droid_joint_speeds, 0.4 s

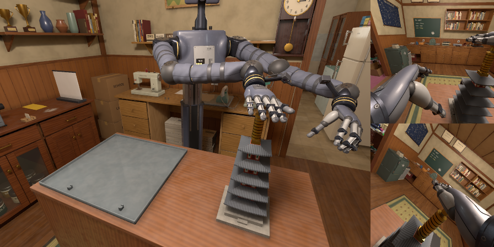R joints 75 6 -73 61 7 -78 77, 773 -64 350, 43 -18 -88, 82 -33 47, 29, tips 56 104 75, 26 141 100, 4 154 101, -18 145 97, -40 123 85. L joints 71 12 -30 17 97 -55 -34, 786 145 294, 3 -70 -71, -93 24 -28, 96, tips 15 12 123, 21 -106 124, 4 -106 125, -13 -107 122, -28 -104 102. Torso joints 805. Base. Camera 1151 -387 580, -88 23 -42, 26 97 -1

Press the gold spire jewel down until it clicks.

[0.03, 0.00, 0.02, 0.01, 0.02, -0.02, -0.03, 0.70, 0.000, 0.000, 0.000, 0.000, 0.000, 0.000, 0.000, 0.000, 0.000, 0.000, 0.000, 0.000, 0.000, 0.000, 0.000, 0.00, 0.00, 0.00, 0.01, 0.00, 0.00, 0.00, 0.00, 0.000, 0.000, 0.000, 0.000, 0.000, 0.000, 0.000, 0.000, 0.000, 0.000, 0.000, 0.000, 0.000, 0.000, 0.000, 0.000, 0.000, 0.000, 0.000]
